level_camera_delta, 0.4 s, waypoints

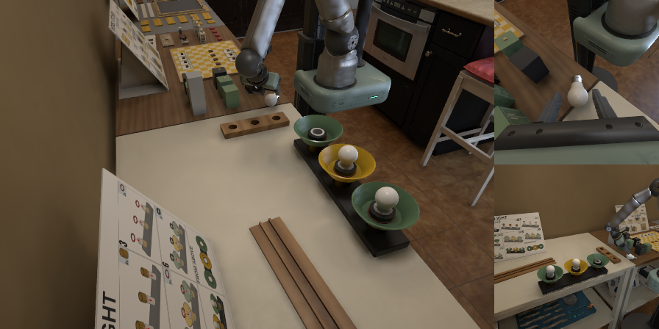R 58 537 1015, 29 72 63, 91 0 -42, 54. Base. Camera 1424, -2 65 76, 100 3 0

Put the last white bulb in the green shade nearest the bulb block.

R508548516500500500500 B500500500
